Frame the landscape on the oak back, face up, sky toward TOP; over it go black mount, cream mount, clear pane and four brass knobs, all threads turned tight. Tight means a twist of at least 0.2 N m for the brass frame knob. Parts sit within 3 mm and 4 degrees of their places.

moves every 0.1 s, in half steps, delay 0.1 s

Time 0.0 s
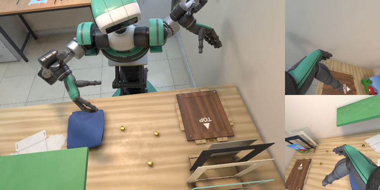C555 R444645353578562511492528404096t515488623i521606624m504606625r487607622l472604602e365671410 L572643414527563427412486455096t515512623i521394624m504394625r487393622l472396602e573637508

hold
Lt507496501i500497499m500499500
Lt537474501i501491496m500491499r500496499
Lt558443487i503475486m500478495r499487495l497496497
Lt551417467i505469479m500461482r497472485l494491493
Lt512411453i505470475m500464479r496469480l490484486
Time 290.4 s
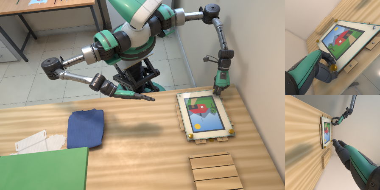C555 R480682353533564431591499542030t555604574i527644597m505653602r482645597l460623585e372664414 L597719406500600501515499599025t516473624i524434625m506433625r490457556l478458551e601661513

L500498498500406498500i500499500r500501502l500500503
L501498498500400498500t499501500i500499500r500502506l500501504
L501498498500392498500i500499500r500501504l501503504e499488436
L501498498500384498500i500499500m500499500r500503504l501502505
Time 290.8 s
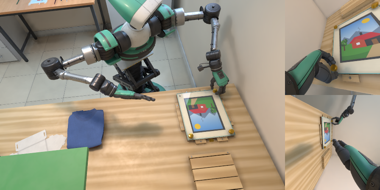C555 R480682353533564431591499542030t555604574i527644597m505653602r482645597l460623585e372664414 L596719406499600500442499582028t516475624i524432625m506432625r490459560l478459554e601660511

L501498498501380498500r500502503l500500503e487486398
L501498498501380498500r500501503l500500503
L500498500501380498500r500500502e471498390
L498500500501378498500r500500502
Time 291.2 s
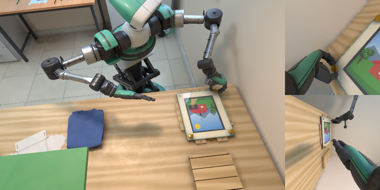C555 R480682353533564431591499542030t555604574i527644597m505653602r482645597l460623585e372664414 L597719406499600499401500511029t515475624i524432625m506431625r490461564l478460558e598657493

L498500500502378500500r500499502l501500501e454484398
L499502502502380501500e446460404
L502498501502380500500e442462413
L500500500501386498500e447490427
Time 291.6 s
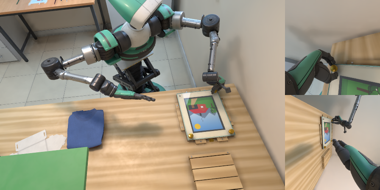C555 R480682353533564431591499542030t555604574i527644597m505653602r482645597l460623585e372664414 L597720406500600499428499431029t515475624i524431625m506431625r490460566l479461560e589654473

L500498498500424498500
L500498500500470500500
hold
hold
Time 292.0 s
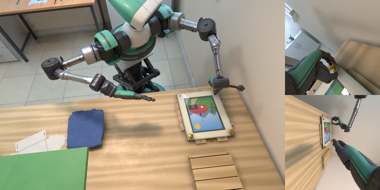C555 R480682353533564431591499542030t555604574i527644597m505653602r482645597l460623585e372664414 L597720406500600500466500406029t515475624i524431625m506431625r490460566l479461560e582653463

Lt500499500i500502500m500502500
Lt500496500i500504500m500505500
L500500500500502500500i500504500m500505500
L500500500500510500500t500496500i500504500m500505500
L500500500500548500500t500497500i500504500e509474520
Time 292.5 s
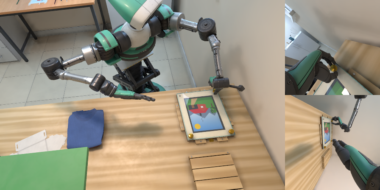C555 R480682353533564431591499542030t555604574i527644597m505653602r482645597l460623585e372664414 L597720406500600500465500406023t515472624i524435625m506435626r490460566l479461560e582653463

L500498500500592502500t500501500i500505500m500500499
L500498500500616502500t500494498i499503499m500505498r500500499l500500499
L500498500500620502500t501485496i499505498m500509497r500500497l500500497e534462572
L498498500500620500500t502477492i498507497m500512495
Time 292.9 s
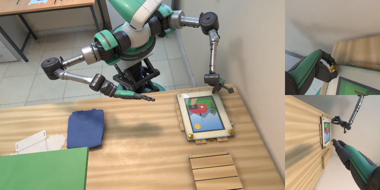C555 R480682353533564431591499542030t555604574i527644597m505653602r482645597l460623585e372664414 L597720406500600500421500439020t515472624i524438625m506435625r490460566l479461560e586647471

L499498502500620500500m500510496r500500497e536478596
L499500502500620502500t500478493i499508498m499511496r500500497l501500498e543510607
L499500502500622502500t499479493l501499498
L501500504500622502500t498479493r500500497l501499498
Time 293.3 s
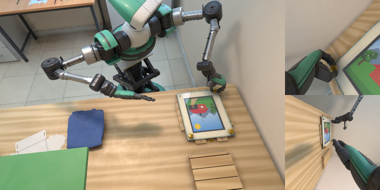C555 R480682353533564431591499543030t555604574i527644597m505653602r482645597l460623585e372664414 L596720406500600501403500522016t518469624i523439625m506437625r490460562l479461556e594644490

L501502504500618502500i499508497r500500497l500500498e519524596
L503502503500606502500
L503502505499592502500t497480493r499499497l500500498
L503502503499584502500
